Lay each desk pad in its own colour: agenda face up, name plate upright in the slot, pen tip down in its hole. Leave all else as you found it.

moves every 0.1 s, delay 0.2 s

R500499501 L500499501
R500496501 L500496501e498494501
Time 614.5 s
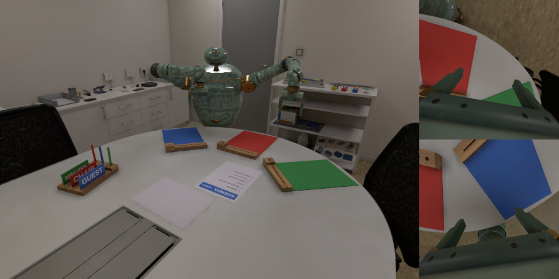C523 R480609634500600500401500516110e412554657 L616609595500600500584500447110e628544666

R500489502e501490504 L500489502e493482502
R500481502499500500500e502481507 L500480502499500500500e489471502
R500476502e503475509 L500474502e487466502
R500472502e504473510 L500471502e486465501
R500474500e504475509 L500474501e486468500
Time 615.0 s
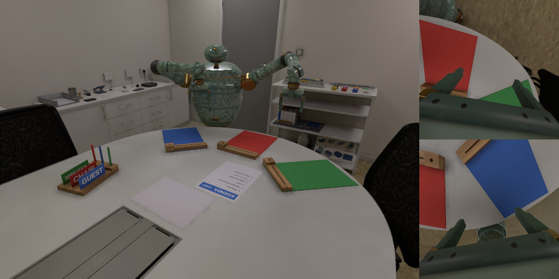C523 R480602634500600499401500516110e413546660 L616601595500600499585500447110e624532667

R500480500e503478507 L500479500e489474499
R500482500e503480506 L500482500e490477498
R500482500e503481506 L500483500e489477498
R500485500e503483505 L499485499e489478496
R500492499e502488503 L499492499501500500500e489482495
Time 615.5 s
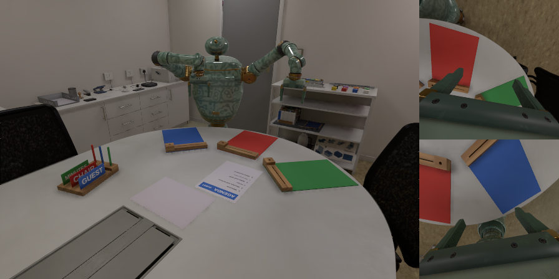C523 R480590634500600499401500516110e415533664 L617589595500600500585500447110e618517666

R500499499501500500500 L500499499e492491496
hold
hold
hold
hold
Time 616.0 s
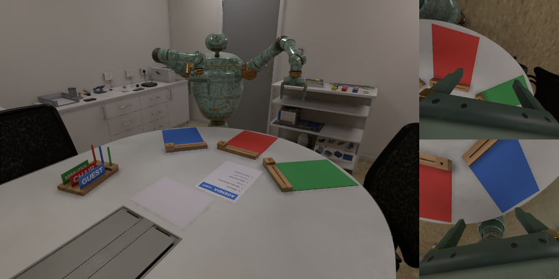C523 R480588633500600501401500515110e416531665 L616588594500600501585501447110e614513664

hold
R503500500500500499500
R508502501500501497500
R513504503501502494500e501503498 L500499501
R518506504503503492500e502504497
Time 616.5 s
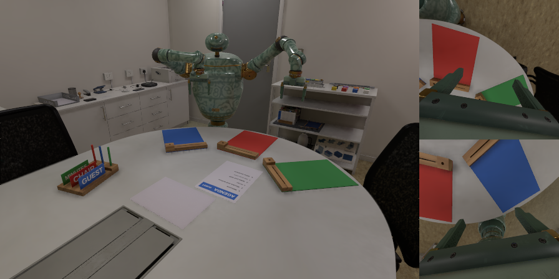C523 R481589634502600500401502516110e416532664 L616587595500600501585501447110e614513664

R523507504503504490500e504504496
R528507504504505488500e504506495
R533507506506507486500e504509494
R538506508508509484500e505512491
R543504509509511482500e505514492
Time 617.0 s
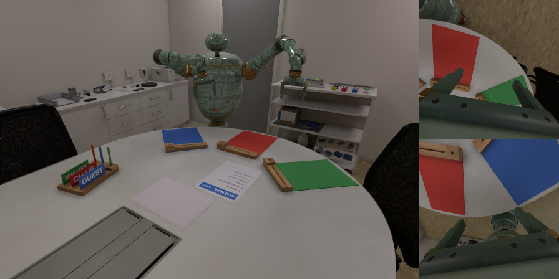C523 R495593636522597506405520526110e418534662 L616587595500600500585501447110e614513664

R547501509511514479500e505516492
R550498509514516478500e506516492
R551493508517518477500e506518492
R552489505521521476500e506520492
R551484501524523475500e508521492
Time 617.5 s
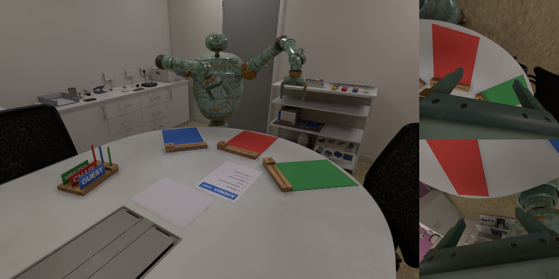C523 R521593640559579516429542556110e422543657 L616587595500600500585501447110e614513664

R549480497526525475500e510522492
R545478491529527476500e509524493
R539478484533528476500e510525493
R533479477535529476500
R526483470537530477500
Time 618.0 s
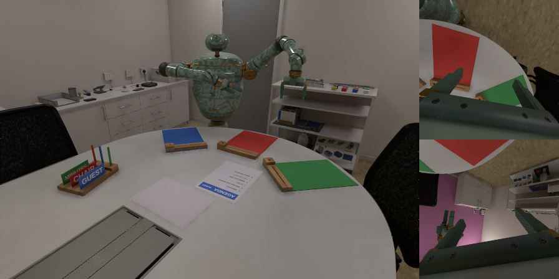C523 R547583636593536508484521596110e428554653 L616587595500600500585501447110e614513664

R518487466538530478500
R510495463539531479500
R502503462539531480500
R496512463539530481500e511525500
R490521465537530483500e512523500
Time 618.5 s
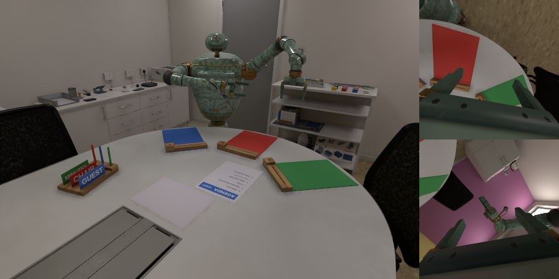C523 R555579617594505466532449580110e434567650 L616587595500600500585501447110e614513664

R485528470535530485500e512522501
R481535476534530487500e512522502
R479539484531529488500e512521502
R478542491528528491500e512520502
R477541496526527493500e512518503
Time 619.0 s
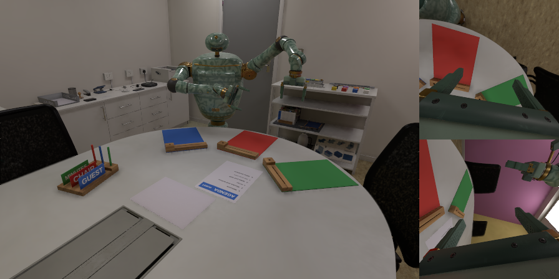C523 R547595602565518426536407509110e440579651 L616587595500600500585501447110e614513664

R477539502523525495500e511517504
R477537508520523497500e510516504
R479534511517521498500e510515504
R481530512515519499500e509513504
R483525513513516500500e509512504
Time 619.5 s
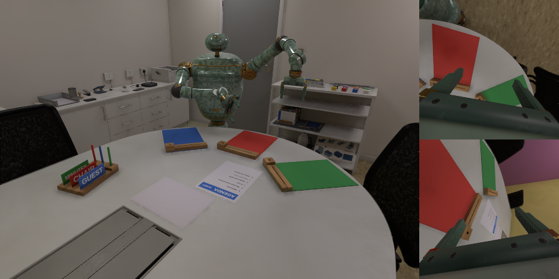C523 R535616604532545417519411459110e446588653 L616587595500600500585501447110e614513664

R485521514510514501500e508511504
R487517513508512502500e507509504
R489513511507509502500e506507503
R491510509505507502500e504506502
R494507507504505501500e504504502
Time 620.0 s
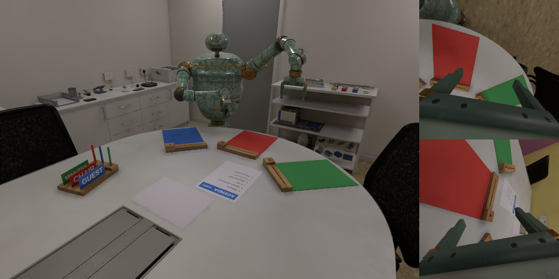C523 R527627611511561421508420440110e449593655 L616587595500600500585501447110e614513664

R496504505502504501500e503502501
Re502501500
hold
hold
R500499501
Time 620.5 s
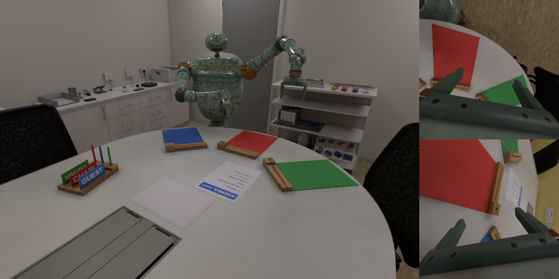C523 R525630613506563423505423437110e450595656 L616587595500600501585501447110e614513664

hold
hold
L500500501499501501500
L500502501498501504500
L501503500496501507500e509503506
L502505500494502509500
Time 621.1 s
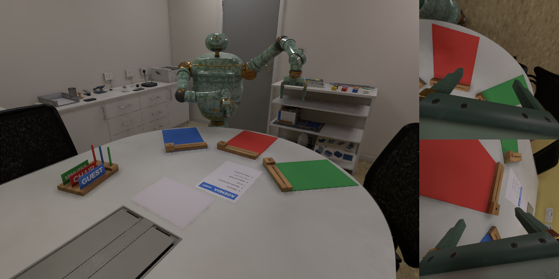C523 R525630613506563423505423437110e450595656 L616588595498600500584501446110e616513665

L501506500492503512500e517507511
L501508499490503515500e520510513
L500508497488502517500e524514516
L499508495485501518500e527519518
L499509493482500520500e528523520
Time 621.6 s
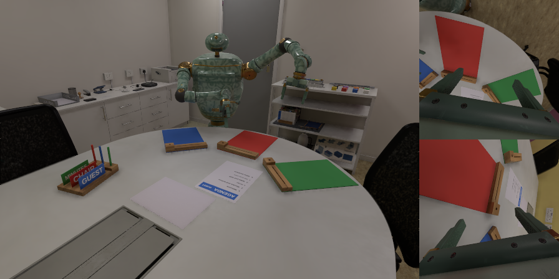C523 R525630613506563423505423437110e450595656 L617591594476596486580512442110e626518672

L499509490480498521500e528528522
L500508488478496520500e528534522
L500510487477493520500e527540522
L500512485477489520500e524545521
L500516484479486519500e520550519
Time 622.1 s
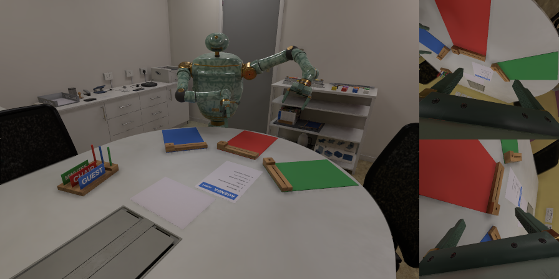C523 R525630613506563423505423437110e450595656 L617596589445569453577519439110e641535683

L498521484482483517500e516558516
L495528483485481515500e511561511
L488536482489481512500e502564505
L482544480495482506500e495564498
L474547477499486496500e487562488
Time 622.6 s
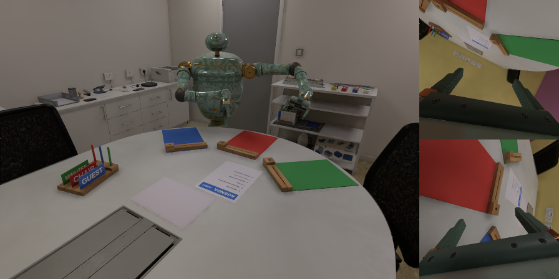C523 R525630613506563423505423437110e450595656 L615608580449530419586527456110e648566690

L468544477501493484500e482550481
L465536478503500476500e480536475
L463528480504507470500e479526471
L460522482505514467500e479517468
L456515485505519466500e478510466
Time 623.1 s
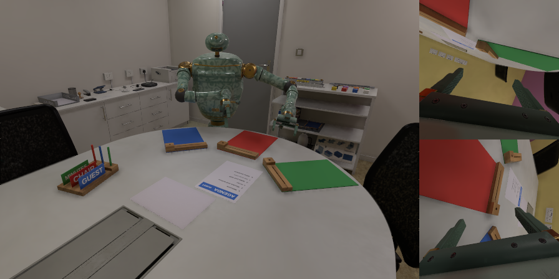C523 R525629613506563423505423437110e451595656 L599632568468538413594505467110e638591679

L451509490504524466500e477504465
L448504495503529467500e476498464
L447500500503533468500e475494464
L448498505503537468500e474490466
L451498512503539469500e474487467
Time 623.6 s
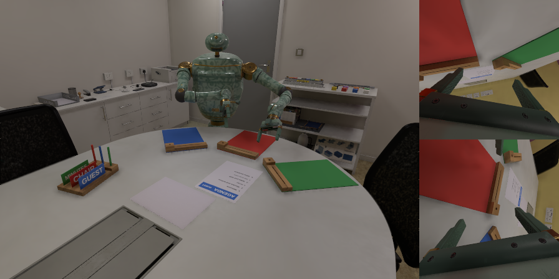C523 R525630613506563423505423437110e451595656 L572638562465565432557457430110e625592660

L456498518504541471500e475485471
L462499523504542472500e475484473
L469498525504543474500e475482476
L477498526505542476500e476482479
L483497526506539478500e478482482
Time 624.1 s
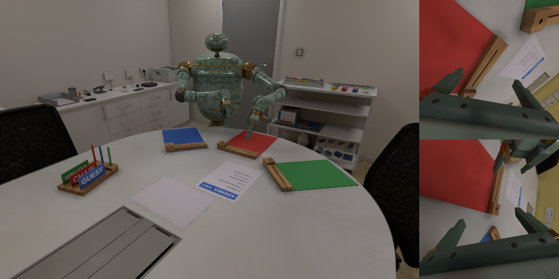C523 R525630613506563423505423437110e451595656 L548638571467588465466454418110e611584645

L489496525506536481500e480483485
L494495521506533483500e482484488
L497494518505530486500e484486490
L499495515505525488500e487488492
L500495512505520491500e489489494
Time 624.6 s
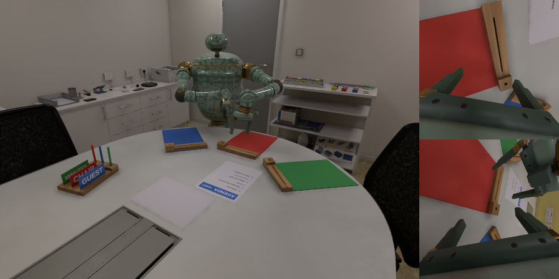C523 R525630613506563423505423437110e451595656 L541635584487599491409485463110e601575637

L501495508504515493500
L501496505502510495500
L501498503501505498500
hold
L500499501500500500500
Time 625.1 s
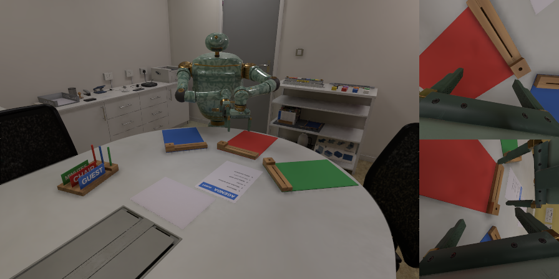C523 R525630613506563423505423437110e450595656 L542633588500600500400500492110e597572635

hold
hold
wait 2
B501502498
B502508494
B504516489
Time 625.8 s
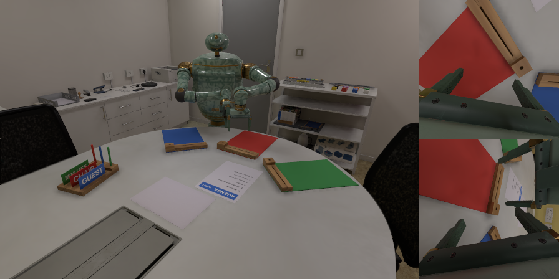C523 R525630613506563423505423437110e451595656 L542633589500600500400500492110e597572635

R501500500501500500500 B506524483
B508531478
B509537473
B511543468
B513549464
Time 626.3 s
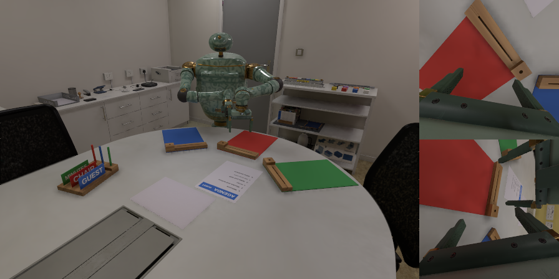C523 R528630608501564423501423436110e458595655 L544633582500600500400500499110e603572623

B515554460
B516558457
L500500500 B517561455
B518564453
B519566451
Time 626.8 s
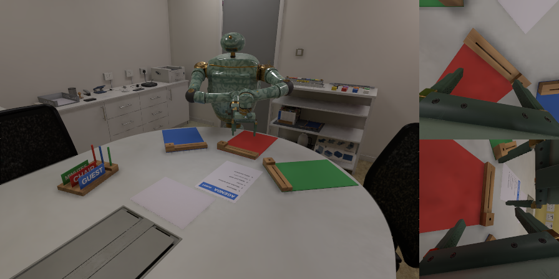C523 R536630594490564424491423437110e474595651 L547633566500600500401500513110e612572597

B519567450
B519568450
B519567451
B519566452
R500500500 B518563453
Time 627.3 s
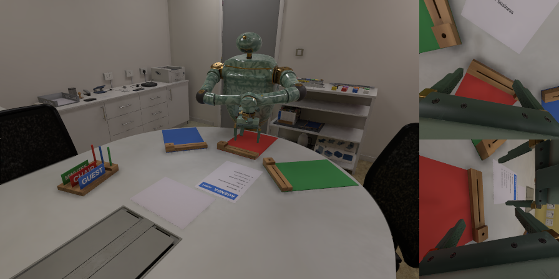C523 R542630575476564427480423439110e492595642 L548633546500600500405500532110e617572564

B517560455
B516557458
B514552462
B512547466
B511541470
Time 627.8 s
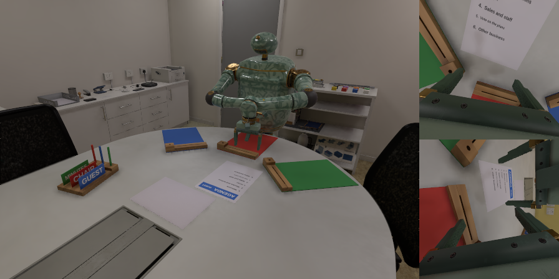C523 R544630557463564432469423444110e506595633 L545633527500600500412500548110e617572534

B510535474
B507528479
B505521485
B503513490
B502506496
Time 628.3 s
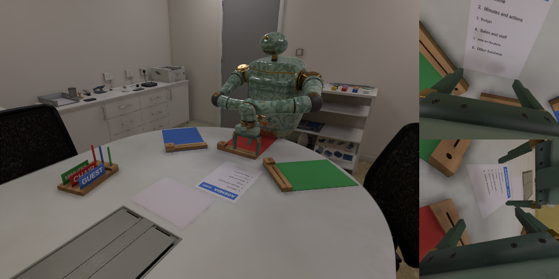C523 R544630546457564437464423447110e513595626 L542633517500600500417500556110e614572518

hold
hold
hold
hold
hold
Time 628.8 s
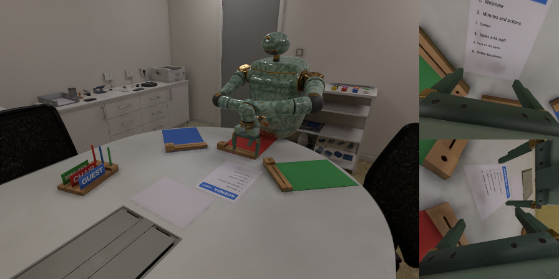C523 R544630545456564437463423448110e514595625 L542633516500600500418500557110e614572516

R500507494500500500460 L498508502502500499474
R500515487500499500460 L496518503504500498500
R500525478500499500460 L493531504505499496500
R499533473499499500464 L491539505506499495500
R498535476 L492539505505499496500
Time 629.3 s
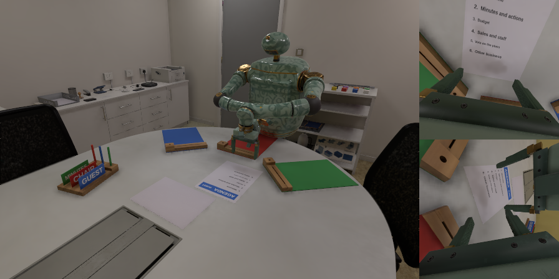C523 R544636539456564437464423447059e517595623 L540641517503600505418500557110e609576519

R498532483500499500500 L495534503503500498500
R499525491 L498525502501500499500
R499519495e506502498 L500517501
R499514497 L500512500
R500510499 L500509500
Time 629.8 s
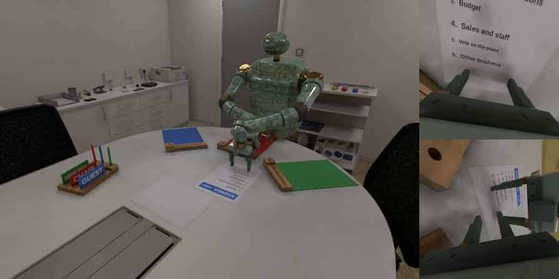C523 R542652531457564436464423447034e524598620 L538658518508599511417501556084e602585526

R500505500 L501507500500500500500
hold
hold
R499500499 L501504500
R499498498 L501502500
R497497496 L501501500
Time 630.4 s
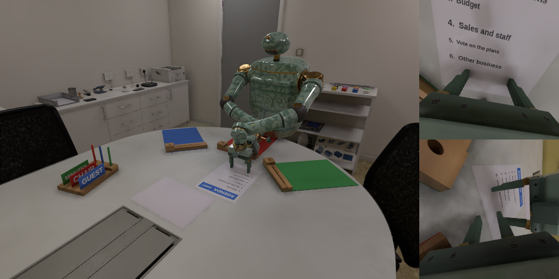C523 R542654531457563436465423447034e525599620 L537659518508599511417500556084e601586526

R497497495
R498499497
hold
hold
L501501500500500500493
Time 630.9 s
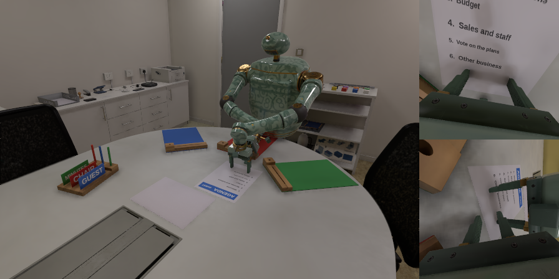C523 R541653529457564436464423447034e525598619 L537658518508599511417500556084e601586526

hold
hold
hold
L501501500500500500493
hold
